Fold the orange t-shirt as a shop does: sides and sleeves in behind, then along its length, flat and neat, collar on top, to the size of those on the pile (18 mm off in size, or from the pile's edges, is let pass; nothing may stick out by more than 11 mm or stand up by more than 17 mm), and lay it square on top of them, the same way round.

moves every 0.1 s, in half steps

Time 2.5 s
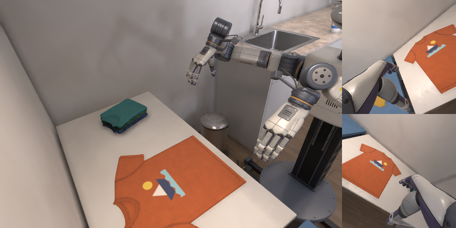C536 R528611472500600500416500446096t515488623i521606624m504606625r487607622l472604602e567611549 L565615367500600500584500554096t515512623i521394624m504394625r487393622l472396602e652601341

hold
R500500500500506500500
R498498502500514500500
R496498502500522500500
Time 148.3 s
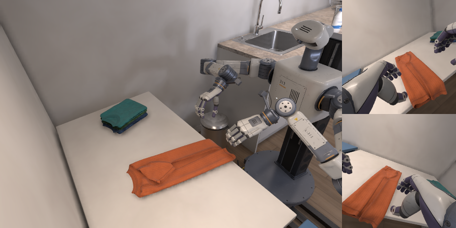C536 R532654459489592462410474465050t515515625i521579625m504580626r487580622l473582610e547640566 L555654418466592519590526535049t515485624i521421626m504421625r487420622l472418610e639657360

hold
hold
hold
hold
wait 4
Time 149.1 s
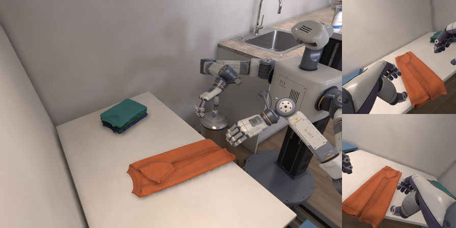C536 R533654459489592462410474464050t515515625i521579625m504580626r487580622l473582610e547640566 L555654418466592519590526535049t515485624i521421626m504421625r487420622l472418610e639657360

R504506500498500504500t500498500i500501500m500501500r500501500l500501500 L502506502500500502500
R510514500496500506500t500497500i500503500m500502500r500503500l500503500 L504512506498500506500
R514522499494500508500 L506518508498500508500
R516524499494498510500t500497500i500503500m500503500r500503500l500503500 L508520508498502508500t500501500i500499500
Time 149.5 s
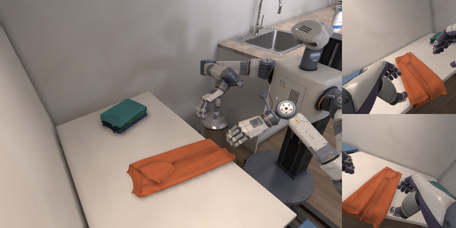C536 R534657459484590459412469465054t514512625i521582625m504582626r487583622l473585610e547642566 L556657420462591519589530535049t515485624i521421626m504421625r487420622l472418610e641659360

R518526499495498512500 L508524508498502510500
R520528499493498514500t501497500i500503500m500503500r500502500l500502500 L508526508499502512500
R522534499491498516500 L510528510499502512500
R522536497491498516500t500497500i500503500m500503500r500503500l500502500 L511530512499502512500
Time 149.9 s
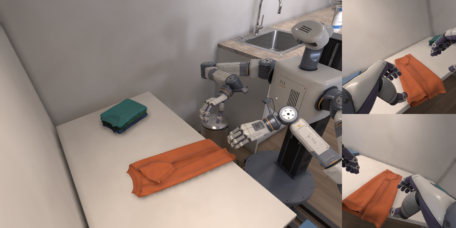C536 R538663458476585454416458466060t515509625i521585625m504585626r487585622l472587610e549648568 L558662421455587518586538533050t515486624i521420626m504421625r487420622l472418610e646663359

R522538497491498516500 L509534512497500514500
R522540497491498516500t500497500i500502500m500503500r500503500l500502499 L509536512497500514500
R522544497491498518500e508536506 L511538512497502516500
R522544497491498518500t500497500i500503500m500503500r500503500l500503499e510540502 L510538510497502516500m500499500r501499500l500499500
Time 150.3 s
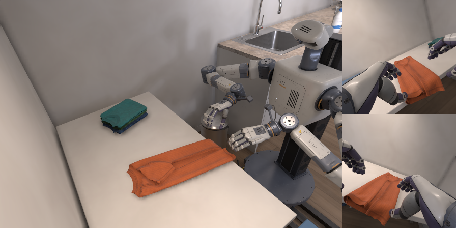C536 R542671457466578448423445468066t515507625i521587625m504588626r487588622l473587610e550656569 L559669424446583516582548531050t515486624i521420626m504421625r487420622l472418610e651670360

R522544495489498519500e514550501 L510538510499502516500
R520546495489498519500t500497500i500503500m500503500r500503500l499505498e516552499 L506538510499502516500
R518546493489498521500 L507540512497502516500
R514544493491498520500t500497500i500502500m500502500r500502500l500503499 L504540510497502514500
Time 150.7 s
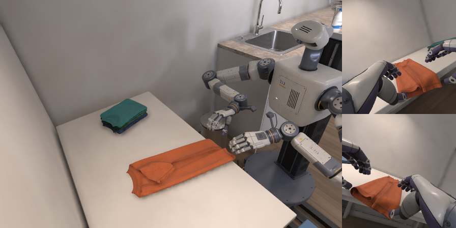C536 R546680456457569442431433472072t515504625i521590625m503591626r487591622l473590609e553666569 L561677426437576516577557529051t515486624i521420626m504420625r488420622l472417610e659677361

R512544491491498518500 L504540508497502514500
R508544492491498518500t500497500i500503500m501502500r500503500l499505498 L502538506497500514500e530524509
R504544492491498516500 L500536506499500514500
R500542490491498516500t500497500i500503500m500503500r500503500l500503499 L496534504499502514500
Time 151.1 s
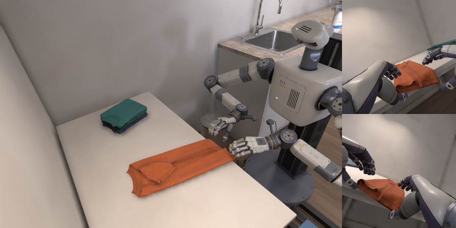C536 R547689454449559437441423475077t515501625i521593625m504593626r487594622l473593608e557675569 L560683427430570515571565528051t515486624i521420626m504420625r488420622l472417610e665682364

R494536490491498516500e510524496 L494532500499502514500
R504486504502500496500e494488500 L502496502500500502500
Re492482504
hold
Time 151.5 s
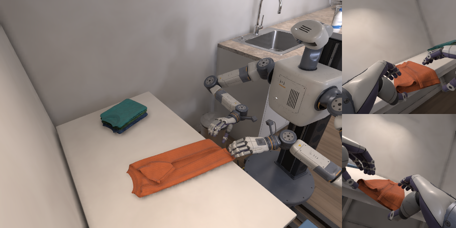C536 R547688454450560437440424475081t515499625i521594625m504594626r487595622l473596607e557675569 L560683427430570514570566528051t515486624i521420626m504420625r488420622l472417610e665682364

hold
hold
L504498500500500500500
Le496488494
hold
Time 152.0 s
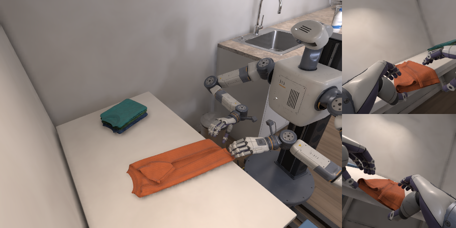C536 R547688454450559437440424475081t515499625i521594625m504594626r487595622l473596607e557676569 L561683426430570514570565528051t515486624i521420626m504420625r488420622l472417610e665682363

Le494482492
hold
L498500500
hold
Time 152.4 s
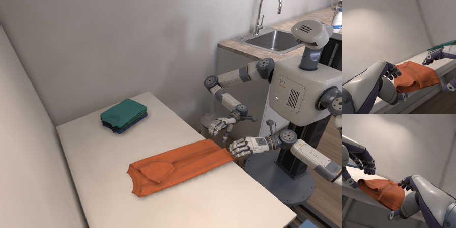C536 R547688454450559437440424475081t515499625i521594625m504594626r487595622l473596607e557675569 L561683427430570514570566528051t515486624i521420626m504420625r488420622l472417610e664680362

hold
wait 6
R500502500
Re502494500 L500502500e504494502
Re504488500 Le508488504
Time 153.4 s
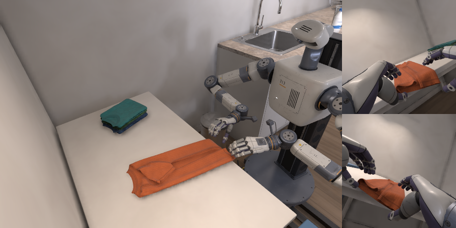C536 R547688454450559437440424475081t515499625i521594625m504594626r487595622l473596607e558675569 L560683427430570514570565528051t515486624i521420626m504420625r488420622l472417610e664679362

Re506484500 Le510484506
Re508484500 Le512482507
R500502500e510480500 Le512478507
Re510476500 Le514476507
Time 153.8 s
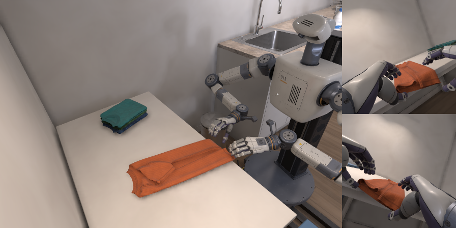C536 R547688454450559437440424475081t515499625i521594625m504594626r487595622l473596607e559671570 L560683427430570514570565528051t515486624i521420626m504420625r488420622l472417610e666675364

R500502500e510474500 Le514474509
Re510474500 Le512472509
Re510474498 Le512472509
Re510474498 Le512474509
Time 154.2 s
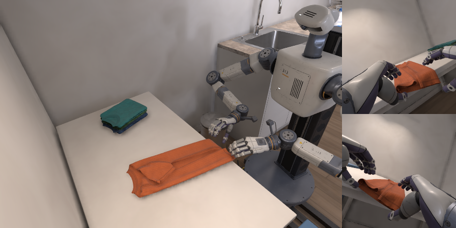C536 R547688454450559437440423475081t515499625i521594625m504594626r487595622l473596607e561666569 L560683427430570514570566528051t515486624i521420626m504420625r488420622l472417610e669670365

Re510472498 Le513474511
Re508476496 Le510474510
Re508478496 Le508478508
R500498500e506482498 L500500500e506482506
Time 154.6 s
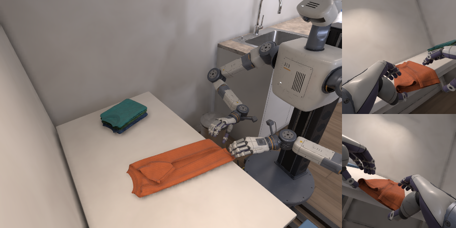C536 R547688454450559437441423475081t515499625i521594625m504594626r487595622l473596607e563661569 L561683427430570514570565528051t515486624i521420626m504420625r488420622l472417610e671665368

Re504484498 Le504484506
L500498500
hold
hold
